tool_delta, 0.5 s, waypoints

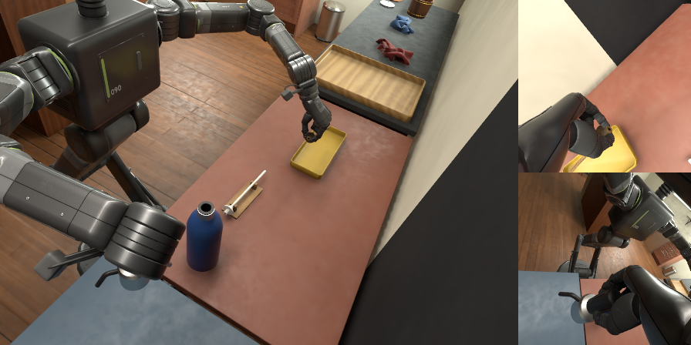R -131 553 302, 0 100 0, -42 0 91, 23, tips 15 27 125, 22 67 126, 4 63 126, -13 59 121, -28 60 110. L 278 717 855, -3 100 7, -82 -6 57, 1, tips 16 -35 124, 16 -58 125, 7 -45 63, -10 -43 56, -22 -42 51. Base. Camera 918, 11 72 68, 99 -15 0

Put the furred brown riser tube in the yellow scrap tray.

R500500499500500500485t501511497i499492498m500498500r500500500 L419487583505481491499t502487495i502513496m500500500r500500500l500500500 B500500500
